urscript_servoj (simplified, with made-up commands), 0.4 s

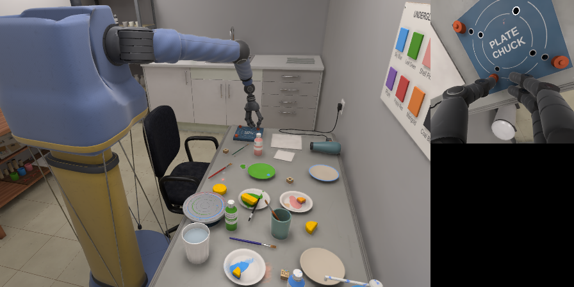R joints 80 33 -121 49 -66 7 46, 883 -555 776, -11 -21 -97, 42 88 -23, 25, tips 0 -25 177, 15 23 178, -15 23 178. Torso joints 839. Base. Camera -872 -892 1605, 82 30 -48, 33 -94 -4
servoj([1.4011, 0.5767, -2.1099, 0.8547, -1.1595, 0.1237, 0.8102])
rq_move(213)
set_thumb([0.000, -0.025, 0.177])
set_index([0.015, 0.023, 0.178])
set_middle([-0.015, 0.023, 0.178])
set_torso([0.839])
set_base([0.000, 0.000, 0.0000])

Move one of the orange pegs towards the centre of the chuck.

servoj([1.4418, 0.6767, -2.0558, 1.0287, -1.0906, 0.1418, 0.8603])
set_thumb([0.000, -0.024, 0.177])
set_index([0.015, 0.024, 0.178])
set_base([0.000, 0.000, 0.0007])
